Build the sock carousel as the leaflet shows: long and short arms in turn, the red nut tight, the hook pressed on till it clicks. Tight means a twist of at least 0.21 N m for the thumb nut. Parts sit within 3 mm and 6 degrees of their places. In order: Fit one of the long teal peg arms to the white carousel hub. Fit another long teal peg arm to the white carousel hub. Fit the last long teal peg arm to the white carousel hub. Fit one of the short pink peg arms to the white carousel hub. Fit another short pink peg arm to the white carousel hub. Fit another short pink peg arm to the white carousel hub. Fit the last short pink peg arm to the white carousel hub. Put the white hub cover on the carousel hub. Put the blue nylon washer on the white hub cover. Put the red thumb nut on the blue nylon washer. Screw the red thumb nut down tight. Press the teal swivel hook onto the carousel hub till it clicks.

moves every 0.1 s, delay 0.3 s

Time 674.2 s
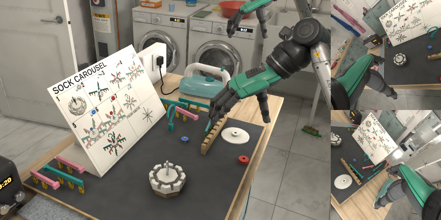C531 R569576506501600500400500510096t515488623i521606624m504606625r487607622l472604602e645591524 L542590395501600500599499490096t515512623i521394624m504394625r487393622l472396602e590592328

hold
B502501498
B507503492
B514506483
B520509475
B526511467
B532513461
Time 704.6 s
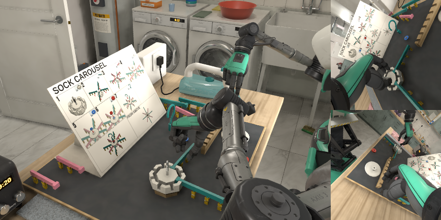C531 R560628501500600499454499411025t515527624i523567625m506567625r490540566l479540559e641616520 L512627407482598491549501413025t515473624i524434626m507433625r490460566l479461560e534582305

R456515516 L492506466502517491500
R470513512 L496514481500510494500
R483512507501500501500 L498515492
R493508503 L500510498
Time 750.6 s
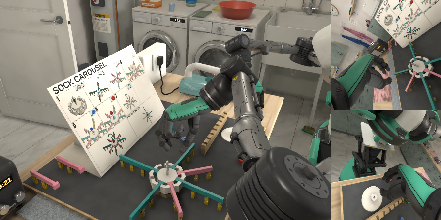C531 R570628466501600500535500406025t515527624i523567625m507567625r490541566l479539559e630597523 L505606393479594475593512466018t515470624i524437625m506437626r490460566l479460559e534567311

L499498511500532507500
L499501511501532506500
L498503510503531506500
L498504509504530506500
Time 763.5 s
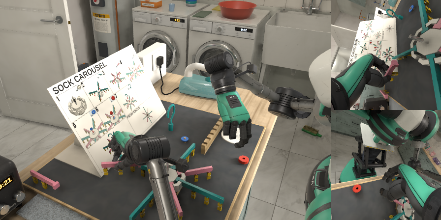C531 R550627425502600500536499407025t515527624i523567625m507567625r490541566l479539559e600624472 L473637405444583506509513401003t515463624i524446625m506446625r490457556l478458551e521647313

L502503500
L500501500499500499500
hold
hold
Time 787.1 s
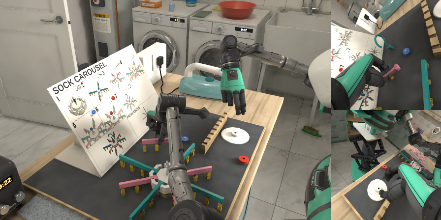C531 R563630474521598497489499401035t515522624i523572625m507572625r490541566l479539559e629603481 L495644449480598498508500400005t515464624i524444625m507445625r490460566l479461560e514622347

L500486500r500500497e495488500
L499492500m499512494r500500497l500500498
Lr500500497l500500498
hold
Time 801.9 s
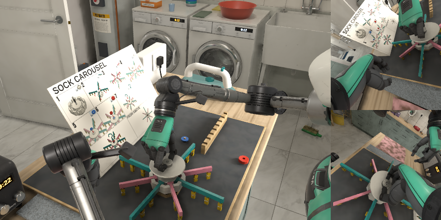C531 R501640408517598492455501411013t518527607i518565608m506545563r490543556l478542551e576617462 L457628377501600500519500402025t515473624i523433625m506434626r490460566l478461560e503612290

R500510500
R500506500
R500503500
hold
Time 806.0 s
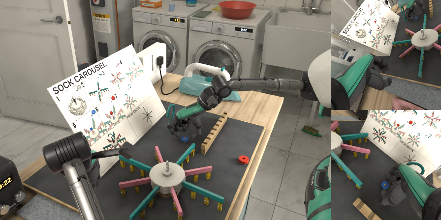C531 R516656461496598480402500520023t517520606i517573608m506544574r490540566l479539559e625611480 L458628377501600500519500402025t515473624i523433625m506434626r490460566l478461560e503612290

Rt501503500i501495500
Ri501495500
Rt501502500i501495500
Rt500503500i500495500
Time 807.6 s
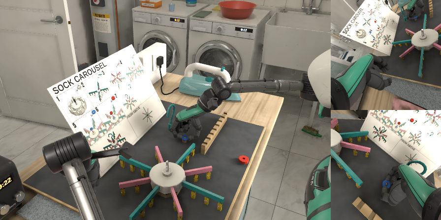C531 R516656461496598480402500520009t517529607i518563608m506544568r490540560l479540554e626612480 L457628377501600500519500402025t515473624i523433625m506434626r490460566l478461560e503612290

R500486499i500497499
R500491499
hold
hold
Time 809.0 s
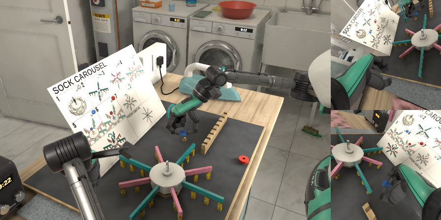C531 R512643446504598479401501485010t517528606i518563608m506545566r490542559l478541553e614613479 L458628377501600500519500402025t515473624i523433625m506434626r490460566l478461560e503612290

R487487453500468499500
R488487454500469499500
R488489456499471500500t501503499i501496499
R489490461499474500500t501503498
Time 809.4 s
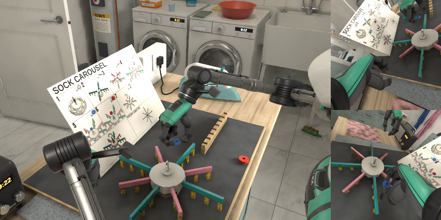C531 R508638429512598482415501447010t517528606i518563608m506545566r490542559l478541553e600615476 L457628377500600500519500402025t515473624i523433625m506434626r490460566l478461560e503612290

R492493469500479500500t501504498i501495498m500500499r500501499l500500499
R494496476500485500500i501494498m500500498r500501498l500501498
R496500485500490500500t500505497i501493497m500500497
R498503492500495500500t499503498i500495498r500501498
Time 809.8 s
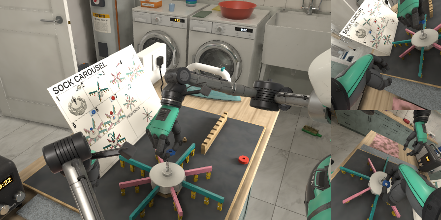C531 R503633411519597489446501416010t518529607i518563608m506545566r490542559l478541553e578614465 L457628377501600500519500402025t515473624i523433625m506434626r490460566l478461560e503612290

R500503497500498500500t499501498i500497499m500500501r499500500
Rr500499501l501499501
Rm500500503r500499502l501499502
hold
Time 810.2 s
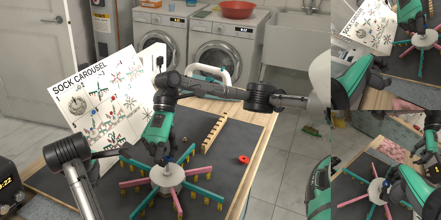C531 R502634407520597491455501411010t518529607i518563608m506545563r490543557l478542551e574614461 L457628377501600500519500402025t515473624i523433625m506434626r490460566l478461560e503612290

hold
R499500502501500501500
R498502503
R499505503
R500510501
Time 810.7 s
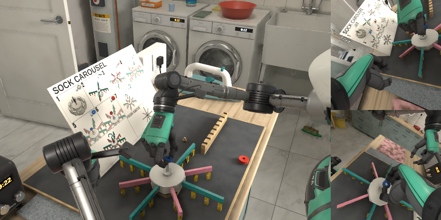C531 R502634407520597491455501411010t518528606i518563608m506545566r490542559l479541553e574614461 L458628377501600500519500402025t515473624i523433625m506434626r490460566l478461560e503612290

R500513500
R500516500
R500516500
R501514500
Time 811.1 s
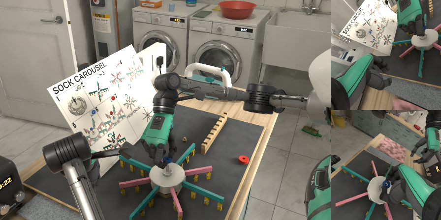C531 R501636408520598492455502411010t517528606i518563608m506545566r490542559l479541553e574615461 L457628377501600500519500402025t515473624i523433625m506434626r490460566l478461560e503612290

R501510500
R500506500
hold
R500501500
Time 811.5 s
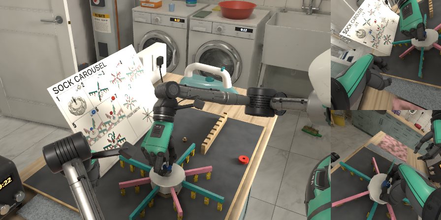C531 R501643408520598492455502411010t517528606i518563608m506545566r490542559l479541553e576618461 L457628377501600500519500402025t515473624i523433625m506434626r490460566l478461560e503612290

hold
hold
R500500500500502500500i500498499r500500501
R500500500500503500500t500501500i500499500r500500501
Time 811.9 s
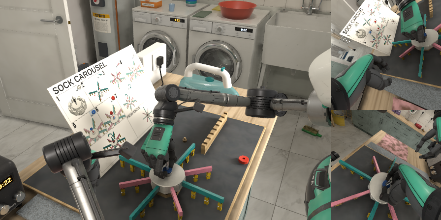C531 R501644408520598492455501411010t517528606i518563608m506545566r490542559l479541553e576618461 L458628377501600500519500402025t515473624i523433625m506434626r490460566l478461560e503612290

R501500500500503500500t500499500i500501500r500500499
R501499500t500498500i500501500r500500499
R500495500t500497500i500502499
R500489500t500497500i500502500e498492502
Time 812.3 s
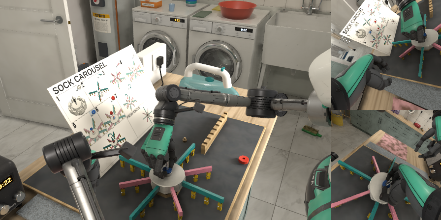C531 R501644408519598491452501412011t518528606i518564608m506545566r490542559l479541553e576619462 L458628377501600500519500402025t515473624i523433625m506434626r490460566l478461560e503612290

R501479500t499495500i499507500m500500501r500500501l500500501
R504469503t499495500i499508500m500499504r500500503l500500502
R515462511500498501500i499506500m500499505r500500504l500500503
R526462521501496502500m500499505l500500503
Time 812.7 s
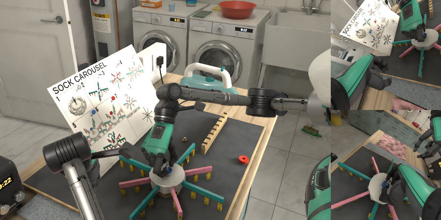C531 R501642408519598491451502413015t517525606i518566608m506545566r490542559l479541553e576616462 L457628377501600500519500402025t515473624i523433625m506434626r490460566l478461560e503612290

R532475526501492503500m500500504r500500502
R532488525501489503500r500500502l500500502
R525497519501489502500
R516500513501492502500
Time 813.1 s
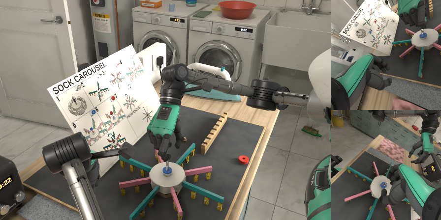C531 R508627414517598493455501411023t517521606i516573608m506543572r490542563l478541557e581612468 L457628377501600500518500402025t515473624i523433625m506434626r490460566l478461560e503612290

R508501506r500499501l500499501
R503500502
Rr500499501
Rr500499501l501499501
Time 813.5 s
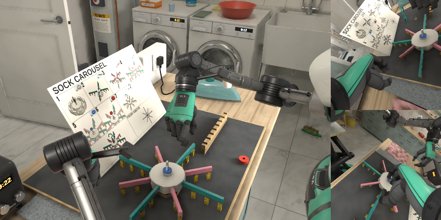C531 R517626421514599496467501406023t517521606i516573608m506544574r490542564l478541558e587612471 L458628377501600500519500402025t515473624i523433625m506434626r490460566l478461560e503612290

hold
Rt500498504i500503506m500500505
Rt502490513i501514515m499505523
Rt501479517i503524516m499528544
Rt500472511i507523509m500552542
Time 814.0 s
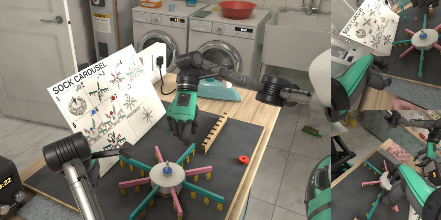C531 R518626421514599496467501406024t517520607i516574610m506543575r490540566l479539560e587612471 L457628377501600500519500402025t515473624i523433625m506434626r490460566l478461560e503612290

Rt499478503i506516501m501554524
Rt498489499m502533505
Rt498496499m501515500
Ri501501500
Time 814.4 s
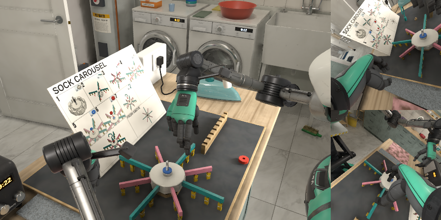C531 R518626421514599496467501406090t517492624i522603625m506591625r490540566l479539560e587612471 L457628377501600500519500402025t515473624i523433625m506434626r490460566l478461560e503612290

hold
Rt500502501i500498501m500499500
R504497501500499500500t500512502i500491501m500493500
R510493503500498501500t500517501i500489501m500488500
R523497507501494502500i500488500m500488500
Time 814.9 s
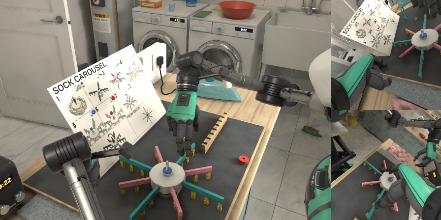C531 R518626421514599496467501406096t515488623i524606624m506606625r490540566l479539560e587612471 L458628377501600500519500402025t515473624i523433625m506434626r490460566l478461560e503612290

R540509513501490504500t500510500i500489500m500488500e537503515
R552519517501487505500t500511500i500489500m500488500e552505517
R556524519500486505500t500508500i500489500m500488500e559503514
R555526518500486504500i500490500m500489500e562498510
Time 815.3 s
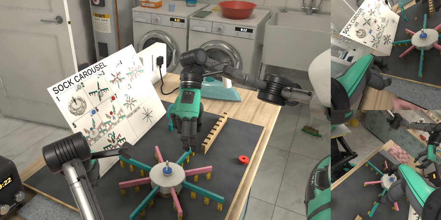C531 R524625423512599498473501404073t515505624i524591626m506593625r490540566l479539560e595613475 L457628377501600500518500402025t515473624i523433625m506434626r490460566l478461560e503612290

R554527517500487504500t500503500i500495500m500495500
R548525515500488504500t500503500i500497500m500497500
R540522513500490503500t500504500
R528519510500492502500t500502500i500498500m500498500
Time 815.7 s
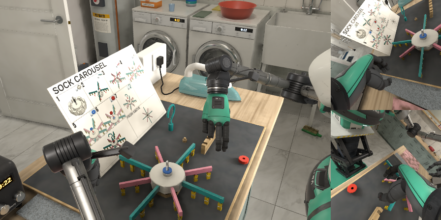C531 R546635431505600500491500400050t515513624i524578626m506578625r490540566l479539560e621612480 L458628377501600500519500402025t515473624i523433625m506434626r490460566l478461560e503612290

R517515506t500506499i500496499m500496499r500500498l500501498
R508510502500498500500t500502500i500499500m500499500r499500500l500501500
Rt499500500i500501500m500501500r500500501
Rt500498500r500500501l500500501
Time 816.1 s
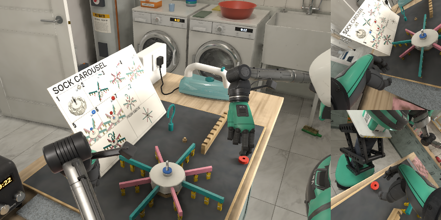C531 R561644436500600500505500400044t515517624i523576626m506576625r490540566l479539560e636604480 L458628377501600500519500402025t515473624i523433625m506434626r490460566l478461560e503612290

hold
hold
R500503500
R501508498
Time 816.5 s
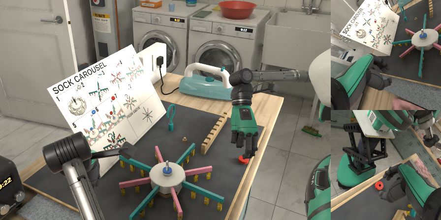C531 R562645436500600500506500400043t515518624i524576625m506576625r490540566l479540560e637604479 L458628377501600500519500402025t515473624i523433625m506434626r490460566l478461560e503612290

R501513497
R501516498
R501515499
R500512500i500499500
R500507500t500505500i500495500m500495500
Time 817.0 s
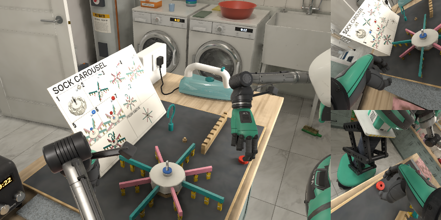C531 R562649435500600500506500400043t515518624i524576625m506576625r490540566l479540560e637605479 L458628377501600500519500402025t515473624i523433625m506434626r490460566l478461560e503612290

R500504500
Ri500495500
Rt500503500i500495500m500496500
Rt500503500i500495500m500496500
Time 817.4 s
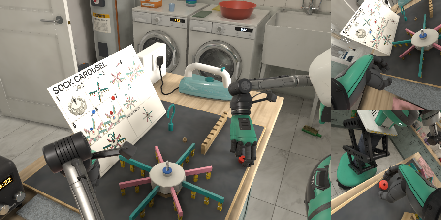C531 R562654435500600499505499400038t515520624i524573625m506573625r490540566l479540560e637606479 L458628377501600500519500402025t515473624i523433625m506434626r490460566l478461560e503612290

Ri500495500m500496500
Rt500503500i500495500m500496500
Rt500503500i500495500m500496500
Rt500499500i500499500m500498500
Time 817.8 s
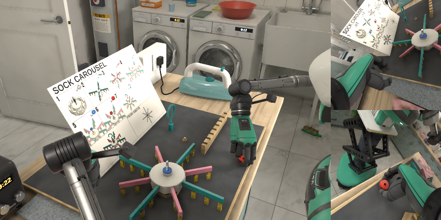C531 R562654435500600499505499400029t515524624i524567625m506569625r490540566l479540560e637606479 L458628377501600500519500402025t515473624i523433625m506434626r490460566l478461560e503612290

Rt500506499i500497499m500498499r500500499l500500499
Rt501513497i499494498m500496498r500500497l500500497
Rt501518495i499492497m500493497l501500497
Rt501516496r500500497
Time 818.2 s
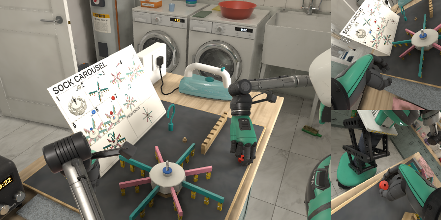C531 R562654435500600499505499400026t515524624i524564626m506566625r490540566l479540560e637606479 L458628377501600500519500402025t515473624i523433625m506434626r490460566l478461560e503612290

R500498500t501516496i499491497m499492497r500500497l501501498
R500497500l500500498
R500495499r500500497l500500498
R501493499t501516496i498493498l500500498
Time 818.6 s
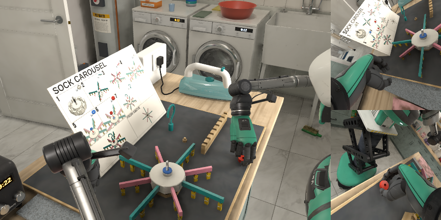C531 R562654435500600500505500400023t516526624i524563625m507565625r490540563l479540557e637606479 L458628377501600500519500402025t515473624i523433625m506434626r490460566l478461560e503612290

R501488500m500491497r500501497l500501498
R500483500
R500481500r500501498l500501498
R500483500
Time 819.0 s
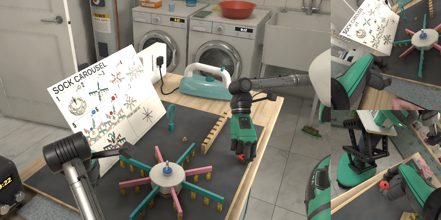C531 R562652435500600500505500400021t516527624i524560624m506566625r490540559l479540554e637605479 L458628377501600500519500402025t515473624i523433625m506434626r490460566l478461560e503612290

R500489500
R500495500r499501499
hold
hold
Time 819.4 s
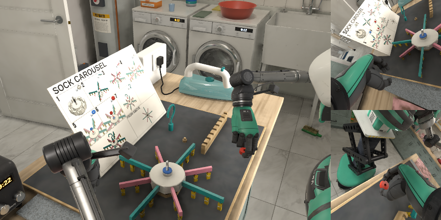C531 R562645435500600500505500400021t516527624i523561625m506565625r490541557l478541552e637604479 L458628377501600500519500402025t515473624i523433625m506434626r490460566l478461560e503612290

R492495495500499499500r500502499
R481491490500498499500
R465487483500496500500e449528500
R452485478500494501500e432527496
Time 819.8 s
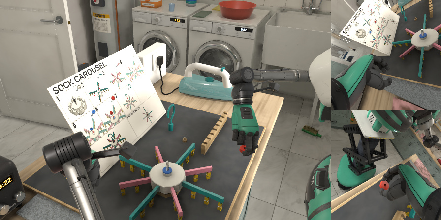C531 R562644435500600500506500400022t516527624i524562625m506565625r490542556l478541551e635606480 L458628377501600500518500402025t515473624i523433625m506434626r490460566l478461560e503612290

R445483474500493501500e422521489
R443483472501493501500e423511482
R443482472501493501500e427501477
R443483472501493501500e432493473
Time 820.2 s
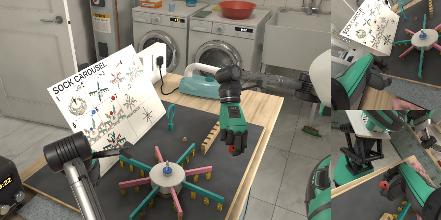C531 R546639428500600499512499401022t516527624i524562625m506565625r490543556l478541551e609617478 L458628377500600500519500402025t515473624i523433625m506434626r490460566l478461560e503612290

R444484473501493502500
R445485474501493502500
R453488478500494502500
R464492483500495502500e469481477
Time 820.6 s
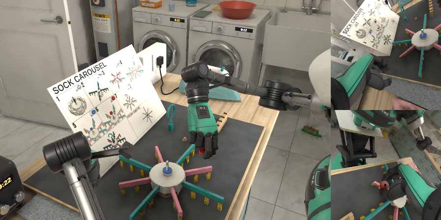C531 R522631416500600500523500403022t516527624i524562625m506565625r490543556l478541551e580615466 L458628377500600500519500402025t515473624i523433625m506434626r490460566l478461560e503612290

R477498490500497502500e483484488
R487502495e492490495
R494503499e498496499
hold
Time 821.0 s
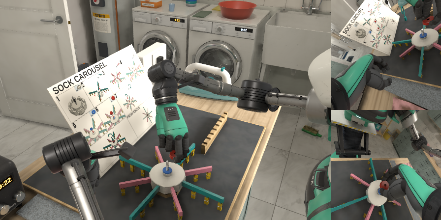C531 R506627408499600501530501405022t516527624i524562625m506565625r490543556l478541551e567609457 L457628377501600500519500402025t515473624i523433625m506434626r490460566l478461560e503612290

hold
Rt500516495
hold
R500502503501500501500
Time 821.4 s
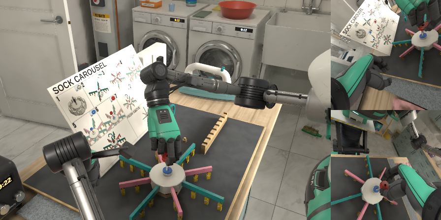C531 R502628407498600501531501405022t516527624i524562625m506565625r490543556l478541551e565606455 L458628377501600500518500402025t515473624i523433625m506434626r490460566l478461560e503612290

R500504506
R500506505501500501500
R500507502
R500510500
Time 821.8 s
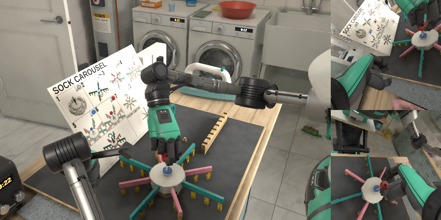C531 R502629408497600502531502405022t515527624i524562625m506565625r490543556l478541551e565606456 L457628377501600500519500402025t515473624i523433625m506434626r490460566l478461560e503612290

R500513500
R500513500
R500511500
R500507500
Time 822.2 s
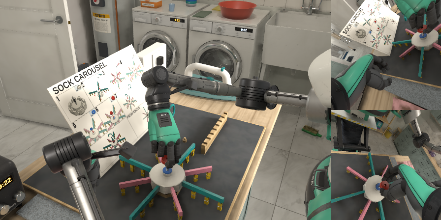C531 R502633408497600502531503405022t515527624i524562625m506565625r490543556l478541551e566608456 L457628377501600500519500402025t515473624i523433625m506434626r490460566l478461560e503612290

R501504500
hold
hold
hold
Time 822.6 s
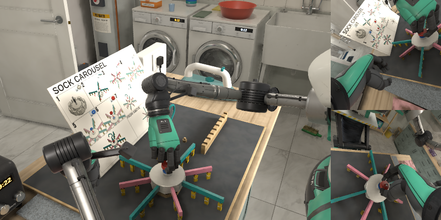C531 R502636408496600502531503405022t515527624i524562625m506565625r490543556l478541551e566610456 L457628377501600500519500402025t515473624i523433625m506434626r490460566l478461560e503612290

R500500500500514500500
R499500500500531500500
R499500500500545500500
R499500500501552500500e531505524
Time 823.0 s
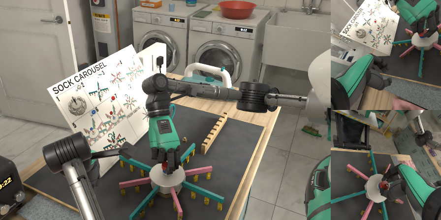C531 R502637408497600502529503404022t515527624i524562625m506565625r490543556l478541551e567610456 L457628377501600500519500402025t515473624i523433625m506434626r490460566l478461560e503612290

R498500500501556501500
R498500500500557501500
R499500501500557501500
R499500501500557500500
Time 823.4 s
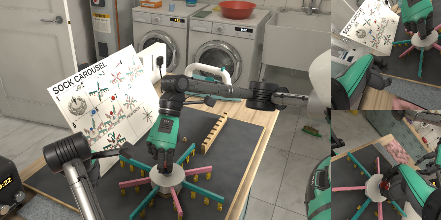C531 R501637408500600505455504411022t515527624i524562625m506565625r490543556l478541551e579613466 L458628377501600500519500402025t515473624i523433625m506434626r490460566l478461560e503612290

R498500501500557500500
R498500501500557500500
R499500501501557500500
R499500501501558500500e469496477
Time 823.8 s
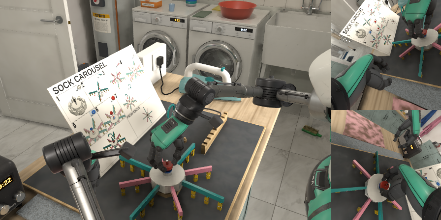C531 R501637407503600504408504462022t515527624i524562625m506565625r490543556l478541551e583613469 L458628377501600500519500402025t515473624i523433625m506434626r490460566l478461560e503612290

R499500501500558500500e466489474
R500501501500557499500e466475475
R500501500500556499500e467456476
R500500501501555499500t501512497i499495499m500493498e471439475
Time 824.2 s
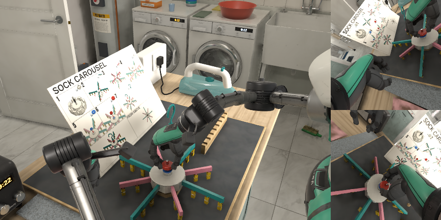C531 R500637408504600501409504542022t515527624i524562625m506565625r490543556l478541551e574612463 L457628377501600500519500402025t515473624i523433625m506434626r490460566l478461560e503612290

R501499502501549500500t500504499i500498499m500498499e479442476
R501499502500540500500t500499500i500501500m500501500e486458478
R501499502499524500500t500499500i500502500m500502500
Rt500499500i500502500m500502500e498492495
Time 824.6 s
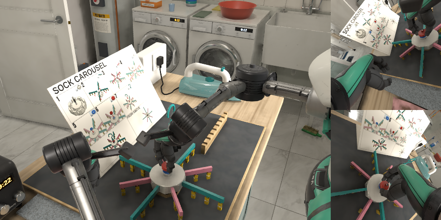C531 R500637408504600498474503597023t515526624i524562625m506565625r490543556l478541551e559590450 L457628377501600500519500402025t515473624i523433625m506434626r490460566l478461560e503612290

Rt500499500i500503500m500502500
Rt500496500i500507500m500506500r500499501l500499501
Rt501494500i500509500m500506500r500499502l500499504
Ri500507500m500505500r500498506l500499503
